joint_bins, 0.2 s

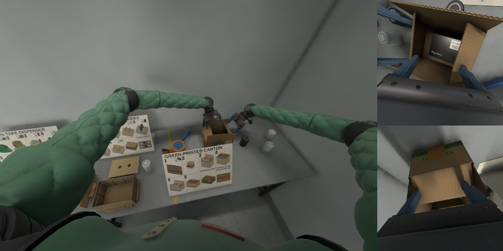R joints 70 45 -99 77 117 -57 -86, 828 -262 925, -12 53 -84, -98 -22 0, 100. L joints 76 14 -104 73 99 -54 -114, 825 -137 951, -9 -36 -93, -21 92 -33, 100. Torso joints 916. Base. Camera 146 2 1674, 67 6 -74, 9 -100 0

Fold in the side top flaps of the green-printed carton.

121 125 132 122 140 128 116 231 127 115 121 111 128 120 129 233 128 128 128 128
